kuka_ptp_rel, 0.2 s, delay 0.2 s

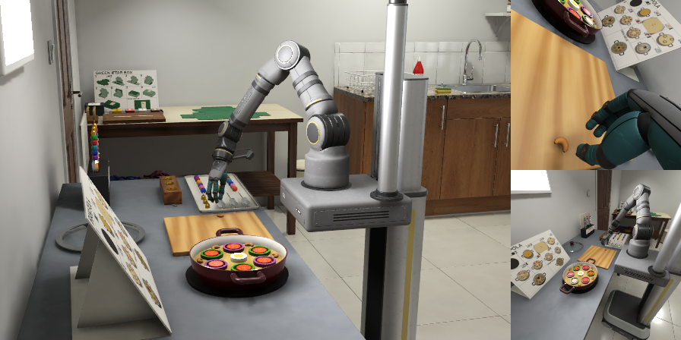R joints 72 33 30 120 -147 -41 55, 359 -154 877, 0 0 -100, 63 78 0, 20, tips 13 23 104, 18 55 106, 3 56 105. Torso joints 583. Base. Camera 639 1662 1424, -21 -95 -24, -98 21 0

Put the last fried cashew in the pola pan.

PTP_REL {A1 -0.05, A2 0.00, A3 -0.05, A4 -0.03, A5 0.02, A6 -0.03, A7 -0.01}
GRIP(20.0)
